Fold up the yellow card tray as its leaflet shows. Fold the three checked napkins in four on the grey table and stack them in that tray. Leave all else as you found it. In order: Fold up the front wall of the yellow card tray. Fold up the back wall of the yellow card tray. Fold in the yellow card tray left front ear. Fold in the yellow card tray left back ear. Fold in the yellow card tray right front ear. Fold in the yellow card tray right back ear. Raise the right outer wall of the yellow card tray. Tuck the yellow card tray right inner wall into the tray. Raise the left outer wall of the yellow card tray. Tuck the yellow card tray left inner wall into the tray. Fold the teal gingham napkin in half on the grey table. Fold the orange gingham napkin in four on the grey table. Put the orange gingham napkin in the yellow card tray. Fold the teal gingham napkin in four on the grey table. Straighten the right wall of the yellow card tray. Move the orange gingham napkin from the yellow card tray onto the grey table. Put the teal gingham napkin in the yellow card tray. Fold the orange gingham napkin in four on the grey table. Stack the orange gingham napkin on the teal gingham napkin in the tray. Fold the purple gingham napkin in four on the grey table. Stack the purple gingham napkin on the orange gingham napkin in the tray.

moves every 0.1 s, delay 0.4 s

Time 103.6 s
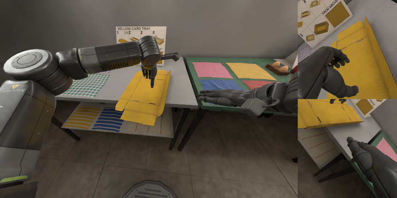C545 R555577302500600500472500596029t556603574i526641600m505654602r482645597l460623585e627545237 L497579361500600500501500400062t515492624i521415626m504414625r487414622l473412609e423533305 E506536

L506499497500518500500
L504498498500511500500
hold
hold
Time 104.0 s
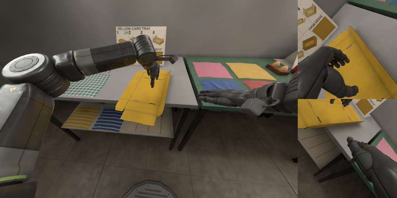C545 R555577302500600500472500596029t556603574i526641600m505654602r482645597l460623585e627545237 L500579360500600500469500405062t515492624i521415626m504414625r487414622l473412609e419536305 E506536

hold
L498499499
hold
L497499499
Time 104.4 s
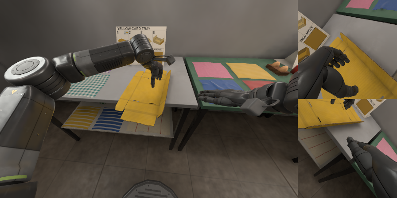C545 R555577302500600500472500596029t556603574i526641600m505654602r482645597l460623585e627545237 L503579359500600500454500411062t515492624i521415626m504414625r487414622l473412609e419538305 E506536

hold
hold
hold
Ri501500500 L502499498500508500500
L506499497500516501500
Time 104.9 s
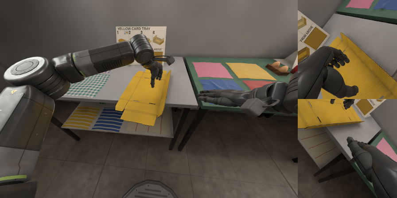C545 R555577302500600500473500596029t556603574i526641600m505654602r482645597l460623585e627545237 L502579359500600500454500411062t515492624i521415626m504414625r487414622l473412609e419538305 E506536

L507500497499520502500
Ri500500499 L508500496499521502500e506503502
L508500496499520502500
L508500496499520502500
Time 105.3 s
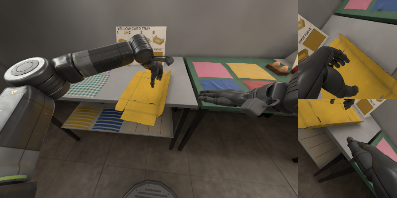C545 R555577302500600500472500596029t556603574i526640601m505654602r482645597l460623585e627545237 L503579359500600500448500414062t515492624i521415626m504414625r487414622l473412609e418538305 E506536

Ri500504496 L508500496499520502500
Ri500506493 L508501496499521502500
L508500496500521501500
L507501496499520502500
